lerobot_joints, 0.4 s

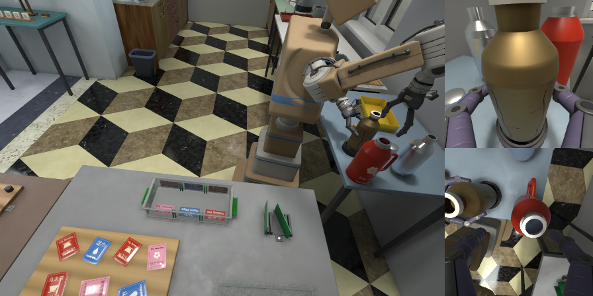R joints 139 26 -117 116 -68 36 -108, 342 -210 1052, 1 0 -100, 25 -97 0, 95, tips 0 -57 147, 0 54 147. L joints -7 2 -33 116 -25 -33 95, 342 -74 899, 56 -79 -26, -82 -58 0, 79, tips 0 51 146, 0 -45 146. Torso joints 482. Base. Camera -146 -1025 1552, -13 69 -71, 97 25 6
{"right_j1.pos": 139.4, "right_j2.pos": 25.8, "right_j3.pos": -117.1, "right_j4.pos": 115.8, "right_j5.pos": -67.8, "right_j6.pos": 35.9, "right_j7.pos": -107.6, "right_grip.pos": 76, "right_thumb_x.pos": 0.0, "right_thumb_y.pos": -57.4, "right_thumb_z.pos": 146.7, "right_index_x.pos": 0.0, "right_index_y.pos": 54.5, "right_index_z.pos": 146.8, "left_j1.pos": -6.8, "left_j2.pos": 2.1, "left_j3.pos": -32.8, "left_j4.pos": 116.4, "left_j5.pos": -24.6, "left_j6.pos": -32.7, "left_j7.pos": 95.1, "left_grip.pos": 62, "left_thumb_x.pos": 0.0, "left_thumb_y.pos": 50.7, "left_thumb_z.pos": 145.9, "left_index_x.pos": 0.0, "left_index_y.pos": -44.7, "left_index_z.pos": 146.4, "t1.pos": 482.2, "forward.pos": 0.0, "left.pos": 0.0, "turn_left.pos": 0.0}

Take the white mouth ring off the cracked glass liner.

{"right_j1.pos": 137.4, "right_j2.pos": 6.3, "right_j3.pos": -113.5, "right_j4.pos": 104.0, "right_j5.pos": -60.9, "right_j6.pos": 39.6, "right_j7.pos": -141.9, "right_grip.pos": 59, "right_thumb_x.pos": 0.0, "right_thumb_y.pos": -46.5, "right_thumb_z.pos": 146.2, "right_index_x.pos": 0.0, "right_index_y.pos": 42.9, "right_index_z.pos": 146.8, "left_j1.pos": -6.9, "left_j2.pos": 2.1, "left_j3.pos": -32.9, "left_j4.pos": 116.4, "left_j5.pos": -24.5, "left_j6.pos": -32.7, "left_j7.pos": 94.9, "left_grip.pos": 51, "left_thumb_x.pos": 0.0, "left_thumb_y.pos": 16.7, "left_thumb_z.pos": 140.8, "left_index_x.pos": 0.0, "left_index_y.pos": 3.4, "left_index_z.pos": 131.8, "t1.pos": 482.3, "forward.pos": 0.2, "left.pos": 0.0, "turn_left.pos": 0.0}
